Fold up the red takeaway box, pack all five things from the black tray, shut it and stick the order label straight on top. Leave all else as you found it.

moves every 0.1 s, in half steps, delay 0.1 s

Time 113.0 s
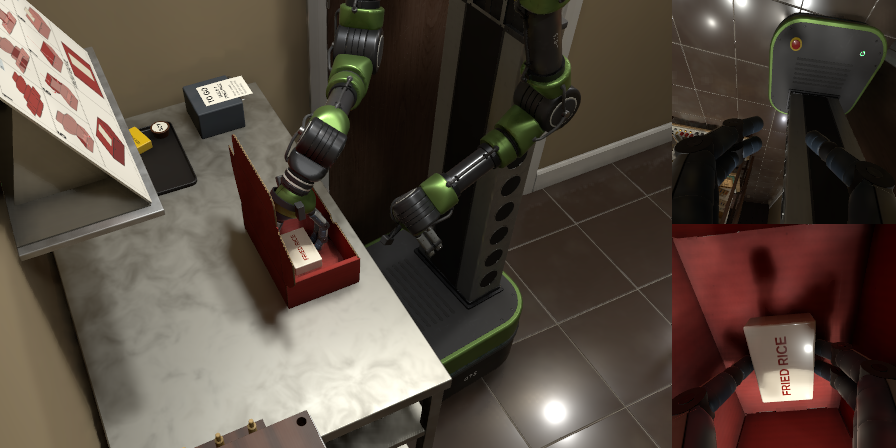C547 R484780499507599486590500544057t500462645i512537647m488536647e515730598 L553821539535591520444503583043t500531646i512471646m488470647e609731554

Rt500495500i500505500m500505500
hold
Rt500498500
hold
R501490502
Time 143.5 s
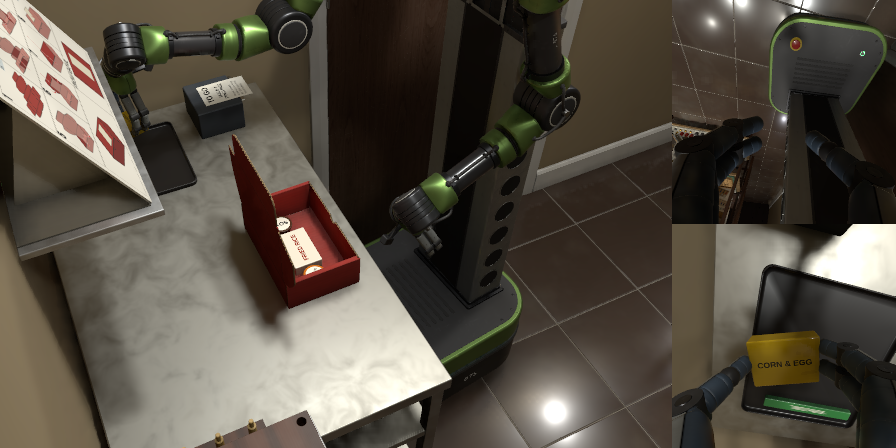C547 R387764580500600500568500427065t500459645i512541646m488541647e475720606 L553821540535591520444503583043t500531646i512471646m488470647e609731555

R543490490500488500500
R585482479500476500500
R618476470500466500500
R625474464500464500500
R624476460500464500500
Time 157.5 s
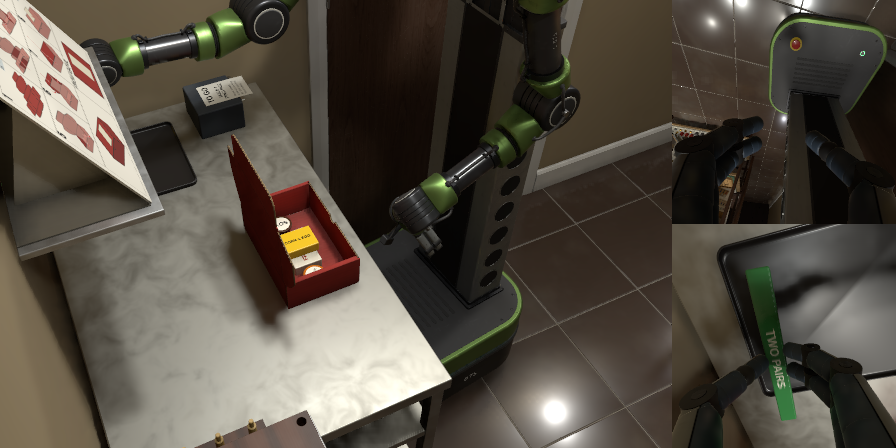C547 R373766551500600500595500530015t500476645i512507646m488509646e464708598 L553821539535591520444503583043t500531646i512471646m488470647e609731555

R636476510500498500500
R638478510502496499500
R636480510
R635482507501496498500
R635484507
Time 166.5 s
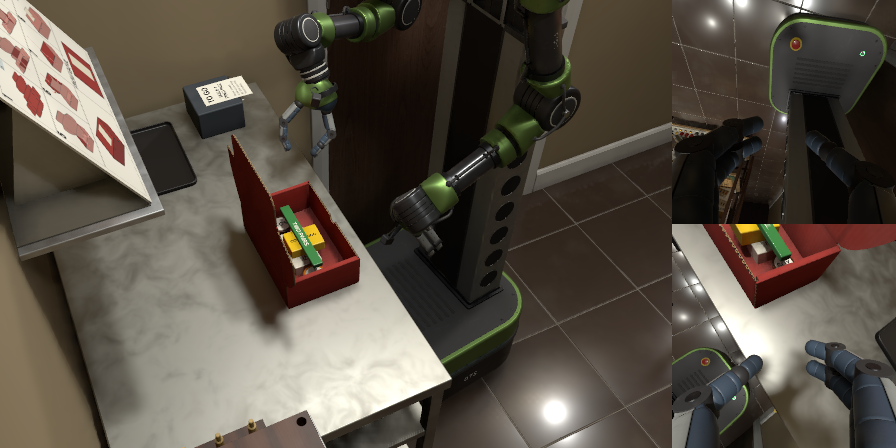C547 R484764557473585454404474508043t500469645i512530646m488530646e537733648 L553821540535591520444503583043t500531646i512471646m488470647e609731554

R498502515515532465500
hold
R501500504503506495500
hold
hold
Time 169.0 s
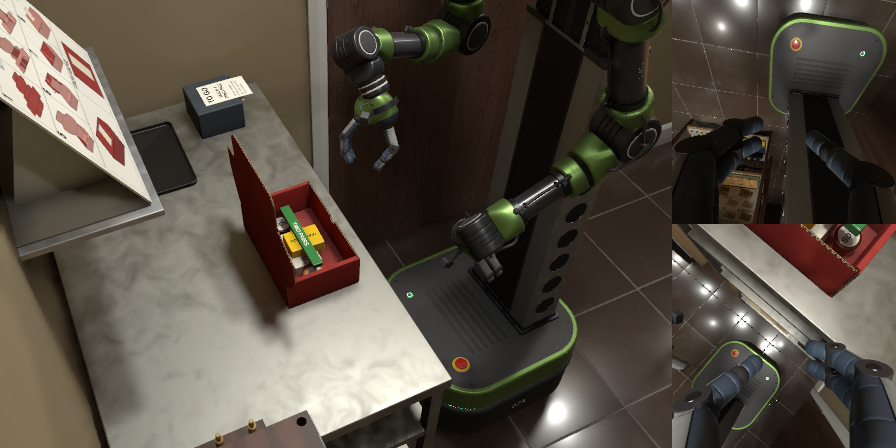C547 R521765546480592467406492533043t500469645i512530646m488530646e574735626 L587821520537591517452503588043t500531646i512471646m488470647e642731532

B478537487
B484527491
B491515495
hold
hold
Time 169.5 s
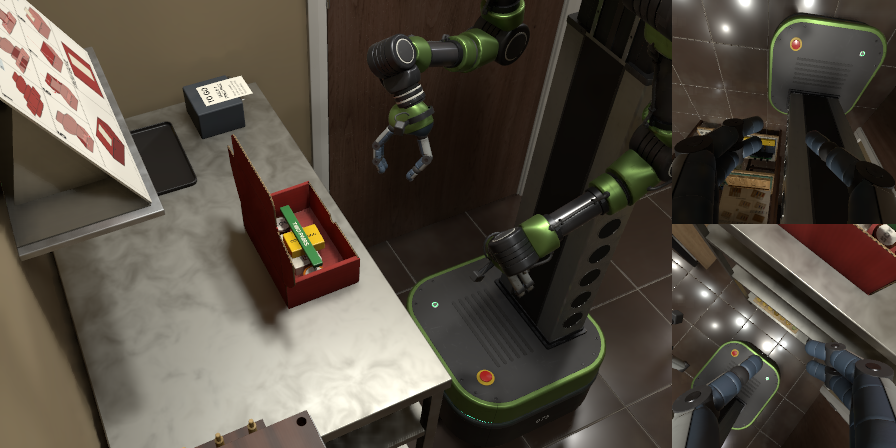C547 R535765539479592468407491536043t500469645i512530646m488530646e594735616 L601821511537592516455503589043t500531646i512471646m488470647e657731519

hold
hold
hold
hold
hold
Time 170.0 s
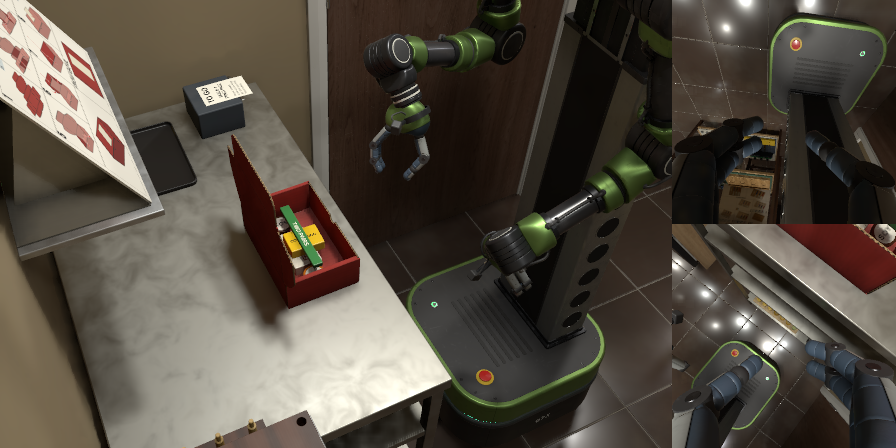C547 R534765540479592468407492536043t500469645i512530646m488530646e593735616 L600821512537591516455503589043t500531646i512471646m488470647e657731520

hold
hold
hold
R500494500e500494500 L500494500e500494500
R502482499e500482500 L502482499e500482500
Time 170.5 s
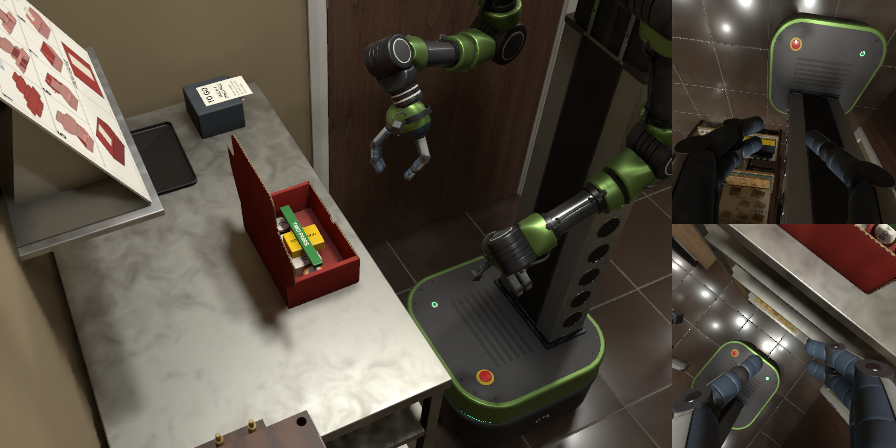C547 R534765540479592468407492536043t500469645i512530646m488530646e594735616 L600821512537591516455503589043t500531646i512471646m488470647e657731520

R502466499e500466500 L502466499e500466500
R502450501e500454500 L501452502e502454499
R501438502e498450499 L501438502e504448501
R501436502e498450499 L501436502e504446501
R500442500e498450499 L500442500e502448501
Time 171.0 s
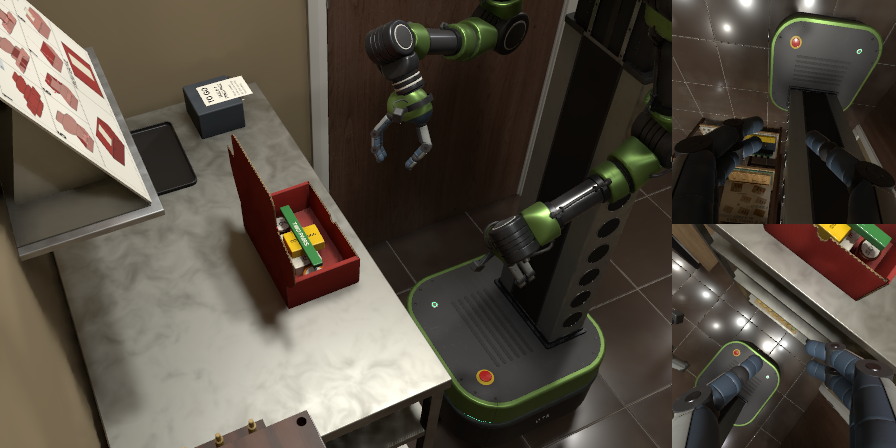C547 R534756540479592468407492536043t500469645i512530646m488530646e593728616 L600811512537591516455503589043t500531646i512471646m488470647e657724520

R502448499e500450500 L500448500e500450500
R502450499e500450500 L500450500e500450500
R500452500e500450500 L502452499e498450501
R501448502e500450500 L502450499e500450500
R501450502e500450500 L502450499e500450500
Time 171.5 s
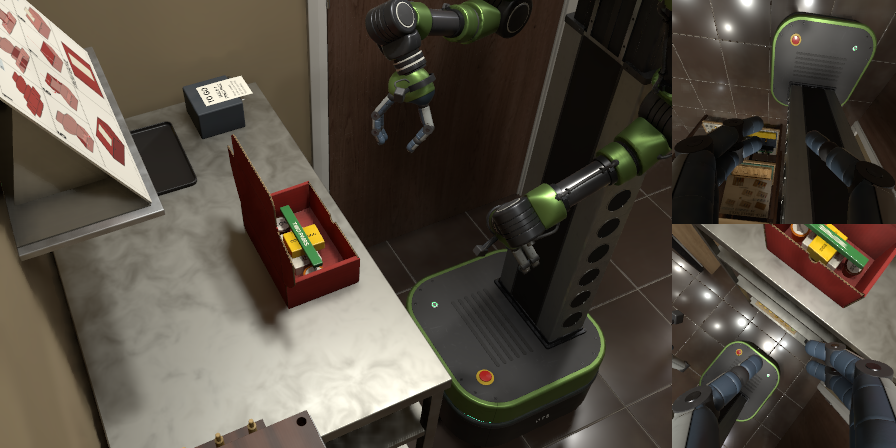C547 R534744540479592468407492536043t500469645i512530646m488530646e593717616 L600800512537591516455503589043t500531646i512471646m488470647e658712520

R501450502e500450500 L500450500e500450500
R502450499e500450500 L501450502e500450500
R502452499e500450500 L501452502e499450498
R502452499e501450502 L501452502e498450499
R501460502e503448503 L500460500e495450497
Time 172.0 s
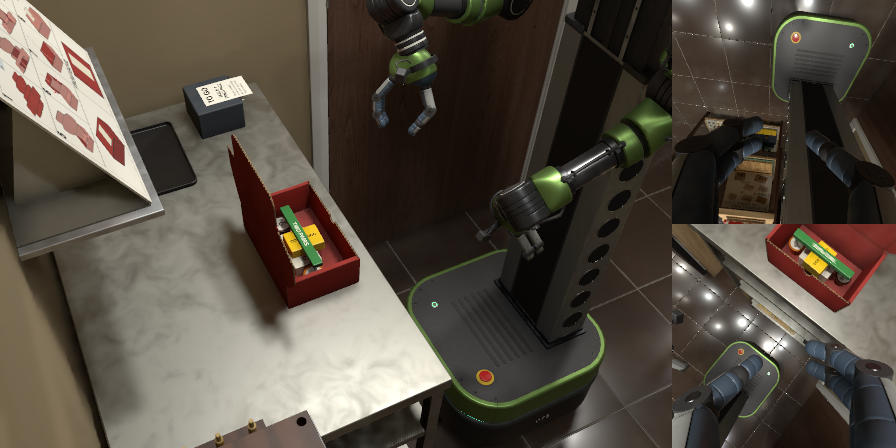C547 R534733540479592468407492536043t500469645i512530646m488530646e593706616 L600789512537591516455503589043t500531646i512471646m488470647e658702520

R501472502e503460503 L500472500e495462497
hold
hold
hold
R458498491490510509500 L493454496498508509500
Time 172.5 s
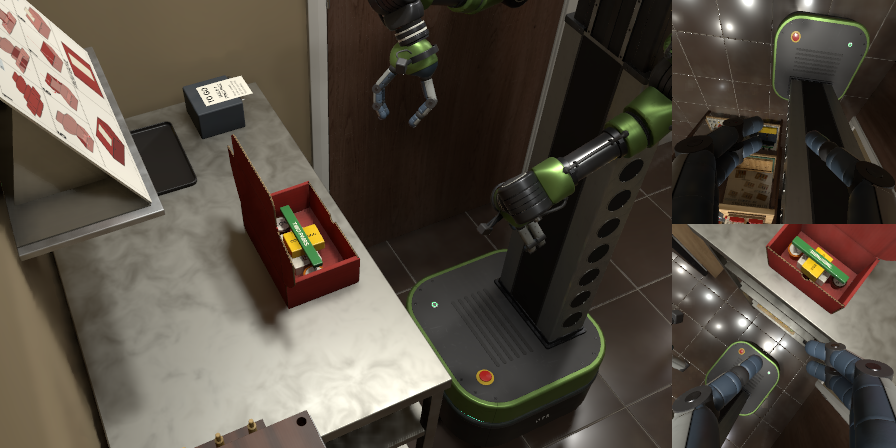C547 R534729540479592468407492536043t500469645i512530646m488530646e594699616 L600785512537591516455503589043t500531646i512471646m488470647e657695519

R414498480481520515500 L481412491498516517500
R379500473479524520500 L465382485496522524500
R370498473481522520500 L451380480495522526500
R368498472486518518500 L437388474493520529500
R367498470490514515500 L425398467491514534500
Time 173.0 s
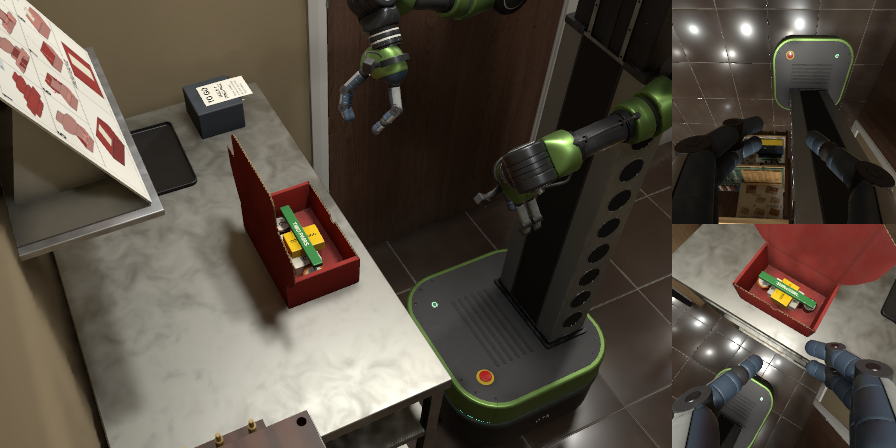C547 R513729535465585461414487549043t500469645i512530646m488530646e589700611 L593765509525596509466500594043t500531646i512471646m488470647e661693521

R367498470497510511500 L413412462490508538500
R367498470500504506500 L406420459486504541500
R367496470505498503500 L399430457486504541500
R367494470510492497500 L397438456488504539500
R367494470512486492500 L392446453489506536500
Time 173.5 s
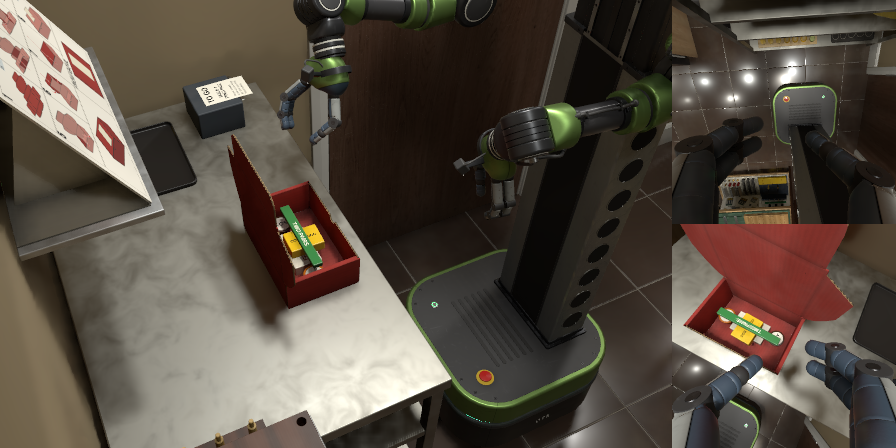C547 R484729528459583461417483553043t500469645i512530646m488530646e569699600 L572747500497600500472499596043t500531646i512471646m488470647e658694520

R367494470515482486500 L392454453490508532500
R372494471515478479500 L392460453490512525500
R379494473516476477500 L397466456493514519500
R412492483514480482500 L396468454492516517500
R454494492508488490500 L392470453492518515500
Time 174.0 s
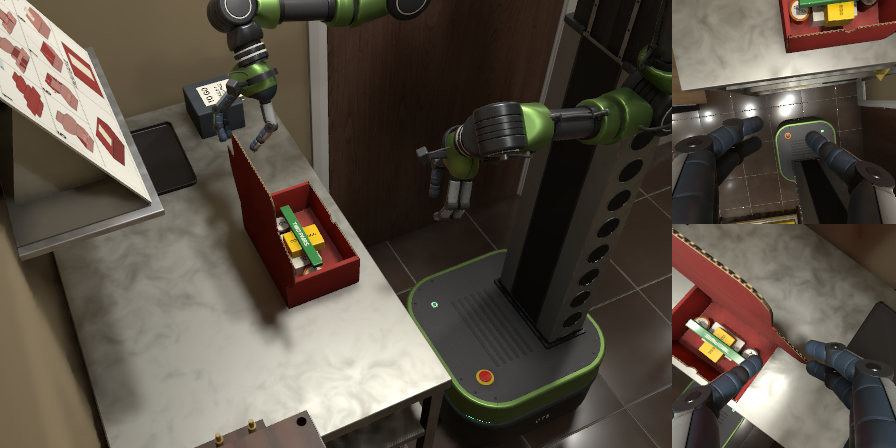C547 R455729522476591466408489538043t500469645i512530646m488530646e535686585 L548738489477597494479501598043t500531646i512471646m488470647e643699514

L389470452491520513500
L387472452493524512500
L385474451492524510500
L382478447492526508500
L379480446493526506500
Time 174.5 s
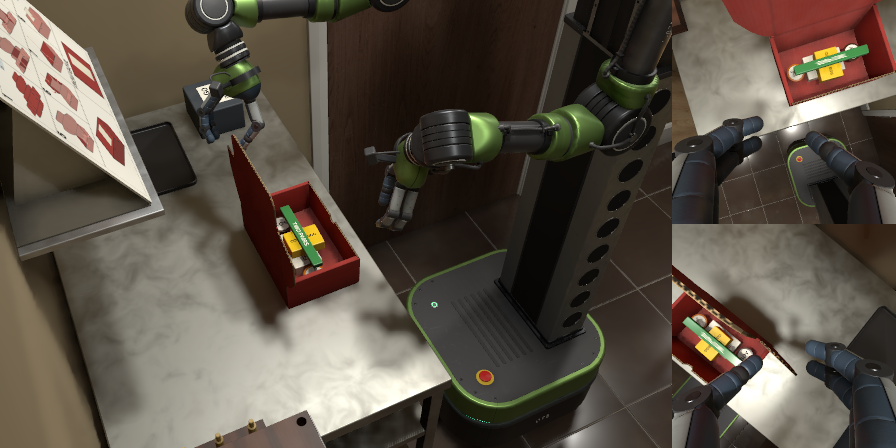C547 R452728521479592467406491534043t500469645i512530646m488530646e526679581 L523733478467594494495505600043t500531646i512471646m488470647e620700502

L379484446493528506500
L380484448495530505500
L382484449497534505500
L382484449499536504500
L384486447501538502500
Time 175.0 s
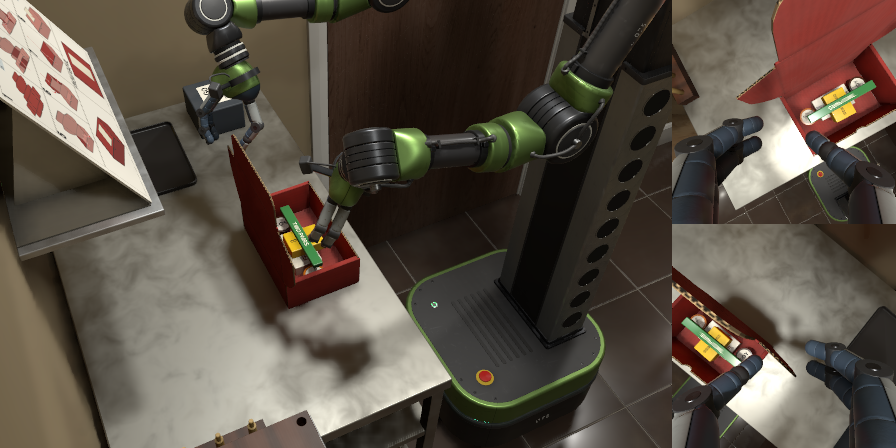C547 R452728521479592467407491534043t500469645i512530646m488530646e526679581 L495730466463593499518509598043t500531646i512471646m488470647e593692489

L412490460501530502500
L452492478
hold
hold
L505496503
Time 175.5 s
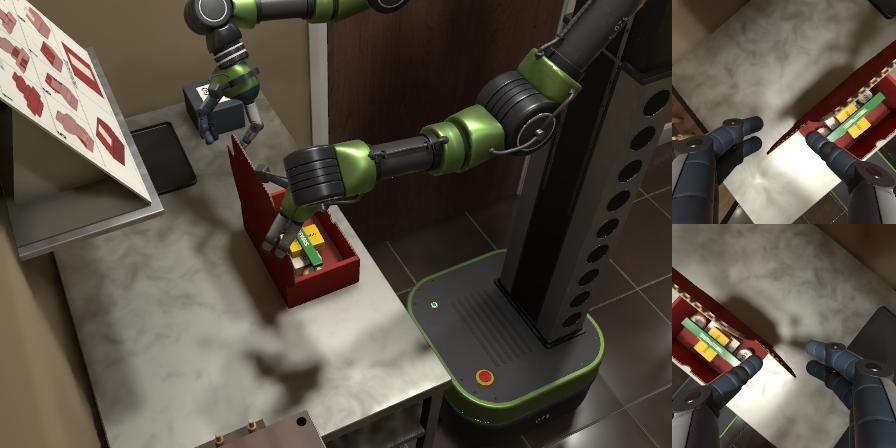C547 R452728521480592467406491534043t500469645i512530646m488530646e526679581 L481728460462592505534508594043t500531646i512471646m488470647e574678479

hold
hold
R503520489504500493500 L495520505502500493500
R507540479507498488500 L491542513505502488500
R509556473508496483500 L488558518508502483500
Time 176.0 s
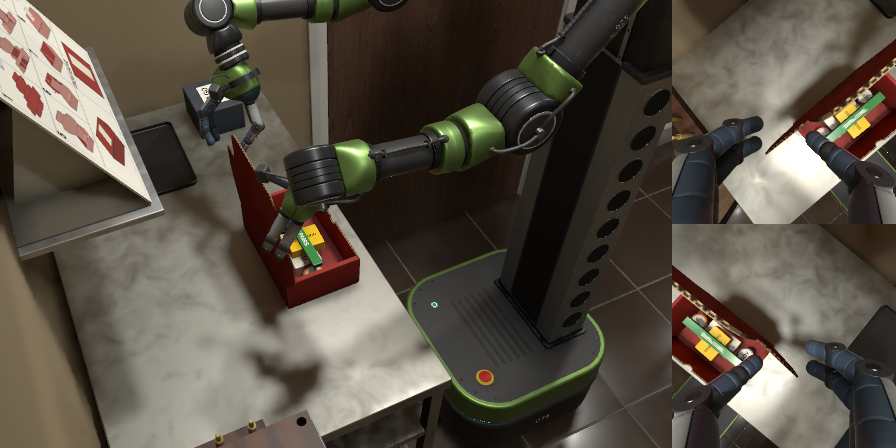C547 R452730520481593468406493534043t500469645i512530646m488530646e526678581 L481730460464593506534507594043t500531646i512471646m488470647e574678479

R511556472508498483500 L488556518508500483500
R511538480505512488500 L495538514507488488500
R510516491503526495500 L503516510503474495500
R508502500500536500500 L510502508502462499500
R509496502500540500500 L512496507500458500500
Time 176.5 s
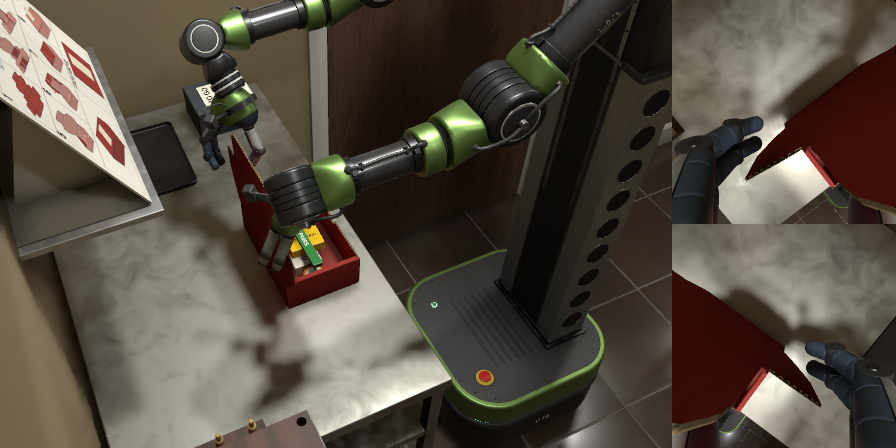C547 R454739516488596474409500541043t500469645i512530646m488530646e521673576 L479739463472596508526500597043t500531646i512471646m488470647e568672478

R512496499500540500500 L511496509500458500500
R513498494500540500500 L505498511500458500500
R514500492498540501500 L502500514500458500500
R516500489498540501500 L503500518501458502500
R520498484500538500500 L502498529501460502500
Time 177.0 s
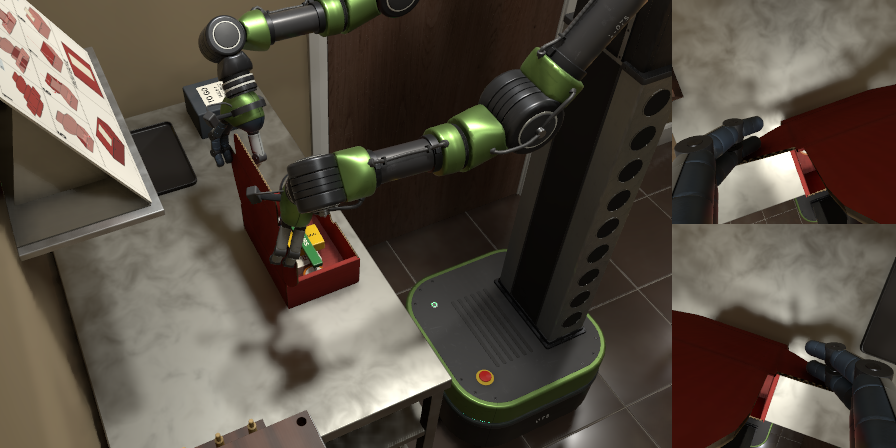C547 R456739515481596478426500567044t500469645i512530646m488531647e529680579 L480739465472596499494500600044t500531646i512471646m488469647e576681483

R527498478500536500500 L500498537500462500500
R530496473500528500500m500497500 L497496542499468498500m500504500
R532496473502522499500t500499500m500494499 L495496543499476498500m500507499
R525496477t500502500i500498500m500494499 L497496534m500511499
R518498483500506500500t500505499i500496499m500490498 L497498526t500497499i500501500m500505498
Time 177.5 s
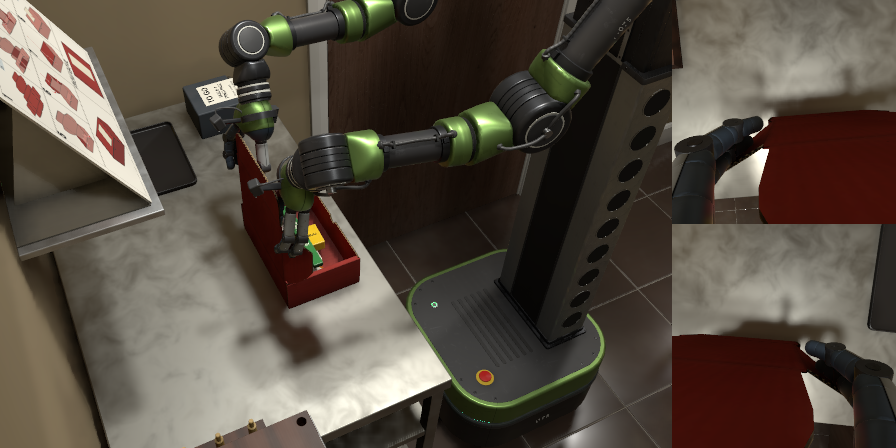C547 R460739511477596484442499582048t500470645i512530646m488541648e537685579 L480739472474596491470500596047t500530645i512471646m488460648e581686489

R513498488t500509498i500493499m500485498 L498498517499498502500t500494499i500504500m500508499
R511498489497500503500t500512496i500490497m500479497 L498498515t500490498i500507499m500513498
R511498489t500517494i500486496m500472495 L500498515t500484495i500512497m500522497
R509498489t500515494i500487496m500472495 L498496515501500502500t500481492i500515495m500527495
R509496489t500512496i500487497m500472495 L498496515t500485494i500513496
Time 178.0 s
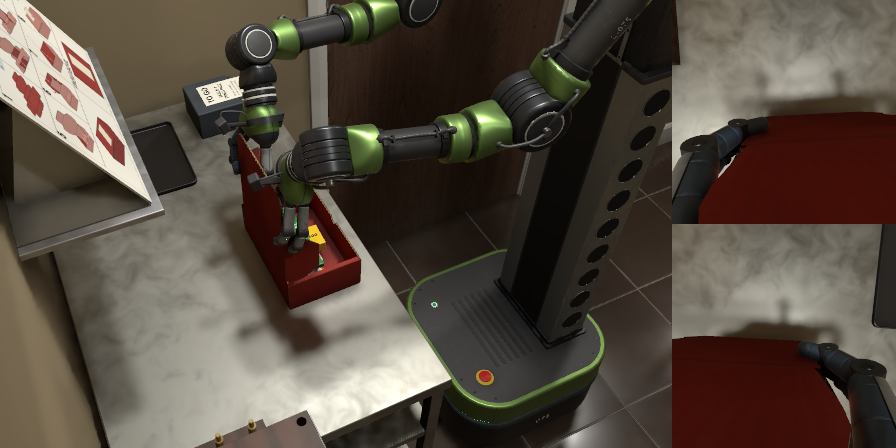C547 R462739509475596484444499583028t500485641i512521644m488538647e539686579 L479739474473596490469501595034t500518643i512477645m488456647e582687491

R509496487t500509497i500486496m500474494 L496496516t500489496i500514496m500528495
R510496485t500507498i500486496m500475494 L494496516t500493498m500527495
R510498485t500507498i500484495m500476494 L494496516t500494498i500515496
Rt500505499i500484496m500479495 L494496516t500494498i500516496m500524495
R508496490t500502500 Li500517496
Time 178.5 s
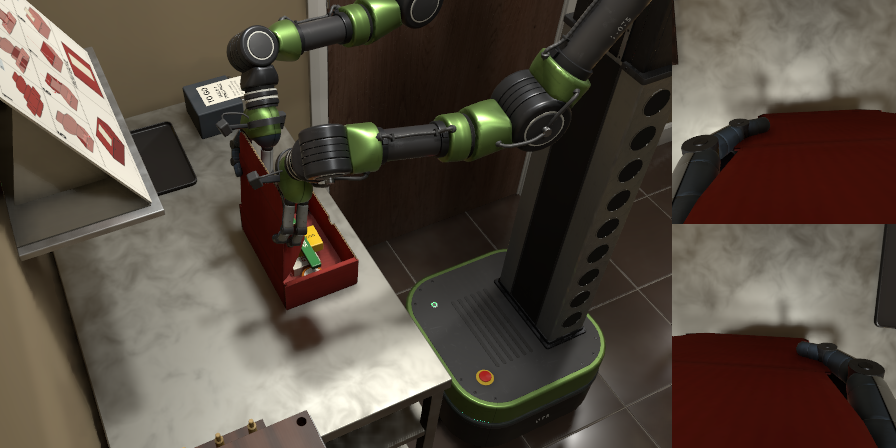C547 R463739508476596484444499583013t500495638i512521645m488528646e539686579 L479739475473596490469501595017t500507639i512478645m488468646e582687491

Rt500500501i500485497m500484496 Lt500495499
Rt500498502i500486497m500489497 L497496511t500496499
Rt500495503i500487498m500494499 Lt500498500i500516496m500515496
Rt500493504i500489499m500496500 Lt500499501i500516497
Rt500491505i500491499m500498500 Lt500501501i500515497m500506499
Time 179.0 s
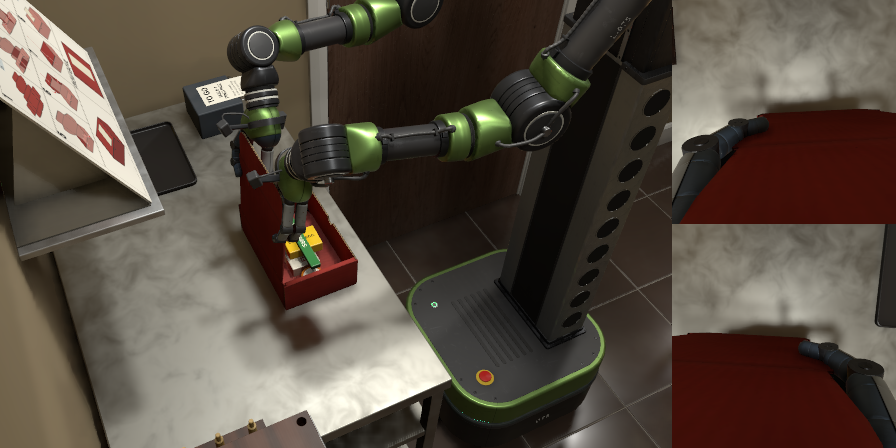C547 R463739507476596484444499583010t500495639i512523646m488521645e539686579 L478739476473596491469500595011t500506639i512476646m488479645e582687491

Rt500491504i500491499m500499500 Lt500503502i500513498m500504500
Rt500493503i500491499m500499500 Lt500506503i500511498m500501500
R507498496499500502500t500494502i500492499m500499500 L501498510499500502500t500508504i500509499m500499501
R517502502494500514500m500499500 L512502515494500516500t500509504i500508499m500498501
R529508509487500527500t500496501m500499500 L524508520487502528500t500509503i500508499m500498501
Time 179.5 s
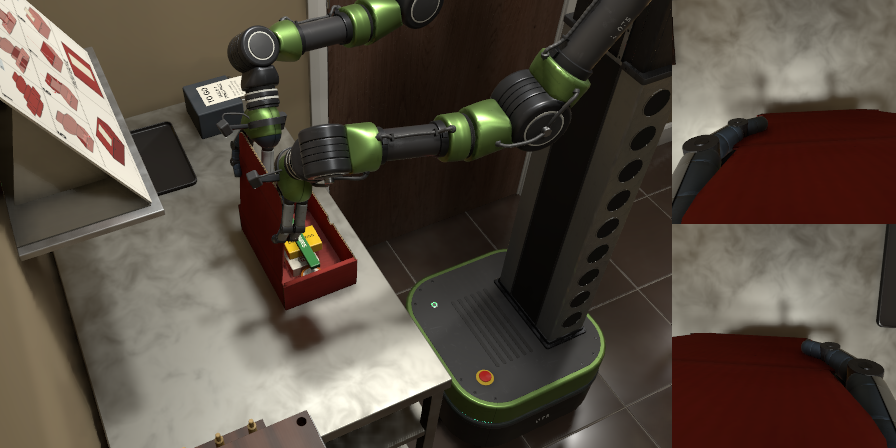C547 R463739507475595483444500583022t500485644i512526648m488523646e540686579 L478739476472596491469500595016t500509642i512475647m488478646e582687491

R542512516480498539500m500499500 L536512525482502540500i500508499m500498500
R547514518478498541500i500492498m500500501 L540514526481504543500t500505502
R545518519476496542500t500497501 L540518524483504544500t500502501
R542522517476496540500 L537520523483506544500t500499500i500512498m500501500
R540526516474494540500m500500499 L537524521485506544500t500498499
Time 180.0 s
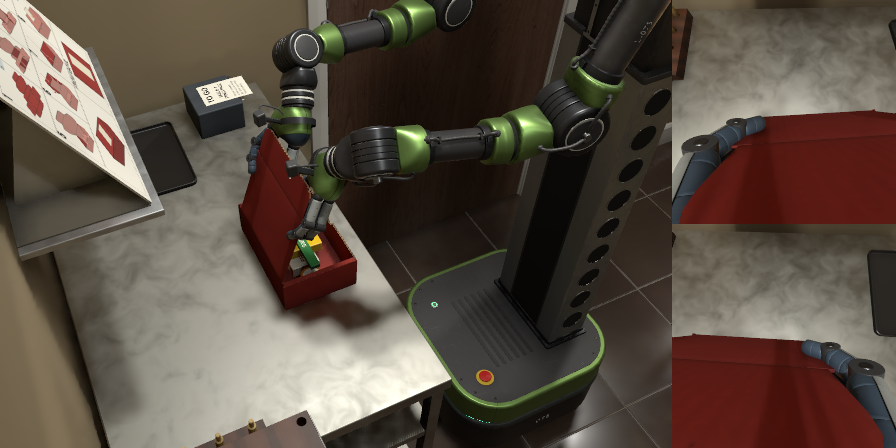C547 R470741511452582470444497583025t500483645i512526648m488523647e557696590 L485742480446582481470503595024t500516644i512473648m488476646e601696498

R540528516476494540500 L537528523485506544500
R540532516475492538500m500499499 L537532521486508545500
R538534517475492538500t500502499i500490498m500497499 L537534521485508544500
R535536515475492538500t500503499i500489498m500495499 L534538518485508544500
R533538516476492540500t500504499i500488498 L530540519485508544500
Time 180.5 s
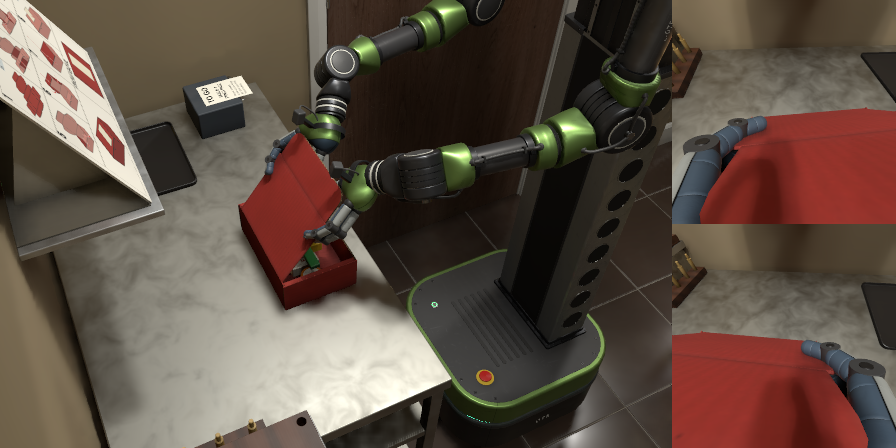C547 R478747514433559454441496580025t500483645i512525647m488524646e574700601 L493747483423559476473504596022t500515644i512474648m488476646e621700504

R530542512478492539500 L528542517483508542500i500510498
R528544511478494539500i500490498 L525544516483508542500
R525546510478494539500t500499500i500493499m500496500 L522546513483506542500t500502501i500509498
R523544508480496539500t500497501i500494499m500497500 L522544511482504540500i500508498m500502500
R514530506487498528500i500495499m500498500 L514530506487502528500
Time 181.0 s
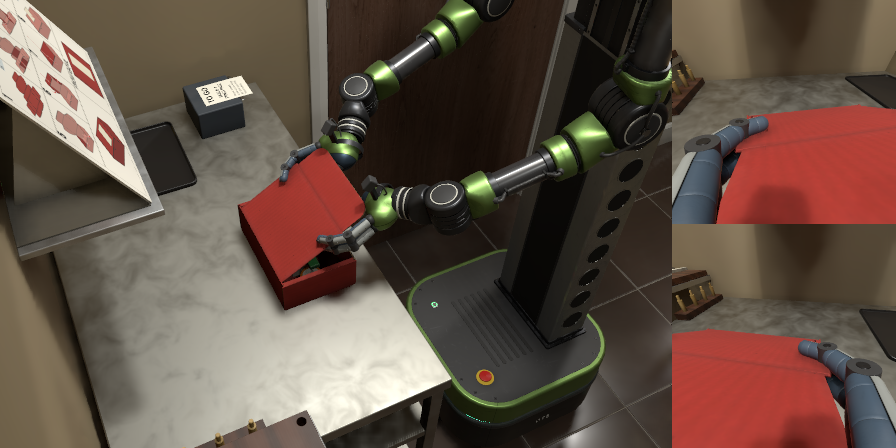C547 R483756517423529443439492579022t500484644i512523647m488524647e580700606 L498756486408529475476508597022t500515644i512476647m488475646e628700506

Rt500497501i500496499 L507514504t500502500
R504502501t500497500 Li500506499m500501500
R504498499499498502500m500499500 Lt500502500i500505499
R504498499t500498500i500497499
Rt500499500i500496499 Lt500501500i500505499
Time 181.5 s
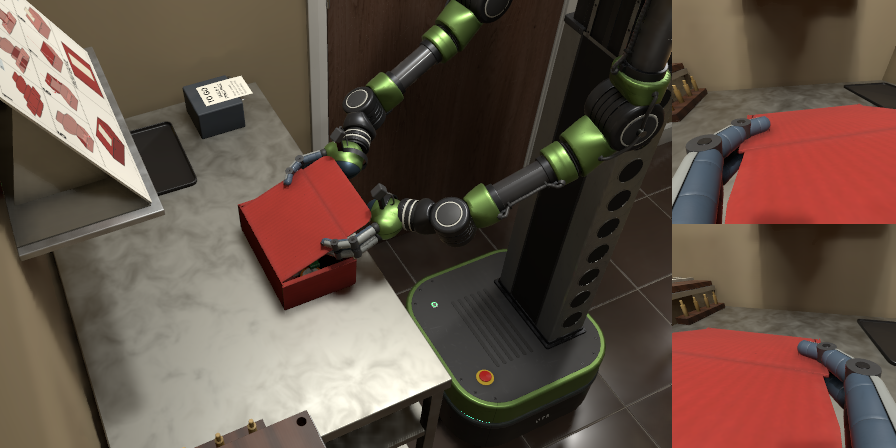C547 R484758518421520442439490579025t500481645i512522647m488523647e579700605 L499758486406520474476510596023t500517644i512478647m488477646e627700506

R501496498500498500500t500503499i500494498m500497499 L499496504500502500500t500499500i500506499m500501500
R496482495505500488500m500496499 L492482502505500488500t500498499i500507498m500502499
R491466490512502476500t500504499 L487466499512500474500
R487454489518504466500i500494499 L481454497515498465500t500499500
R484452488521504463500 L478452494517498462500t500499500
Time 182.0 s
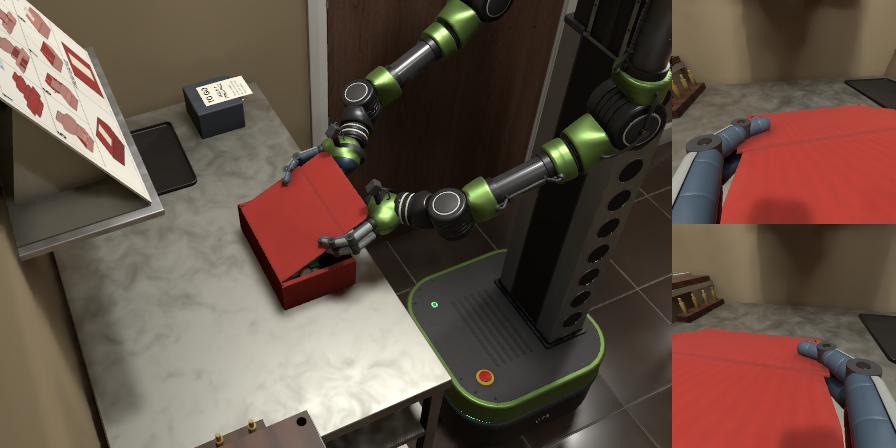C547 R483756517423529443439492579023t500483644i512522647m488524647e580700605 L498756486408530475476508597022t500516644i512478647m488476646e628700506

R477454485521506463500t500501500 L473454493516496460500t500498499i500508498m500504499
R472456483523506463500i500494499 L470456490516494458500
R470458481523508463500t500499500m500497499 L468458488514492459500t500499500
R472462483522508465500i500495499 L468462488512492461500t500499500
R482472488516506475500t500498501 L479472493509494473500t500498499
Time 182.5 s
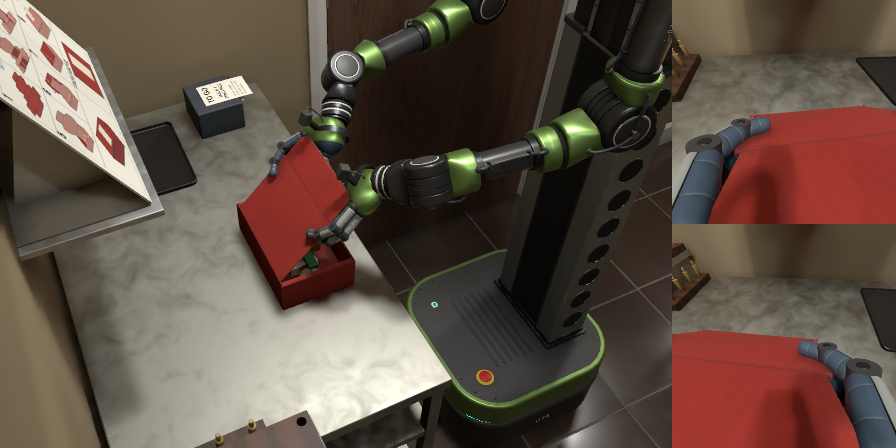C547 R478747514433559454441496581022t500483644i512523647m488523647e576700603 L493747483422559477474504596021t500515643i512478647m488477646e623700505

Rm500498500 Lt500498500
R500494500t500496501i500498499m500501500 L500492500501500496500t500503501i500504499m500501500
R501496504t500490501i500503499m500504500 L504496499t500510502i500497500m500496501
R500496506t500487501i500507500m500506500 L503496497t500515502i500492500m500493501
R498498507t500488501i500508500m500507500 L503498495t500515502i500491500
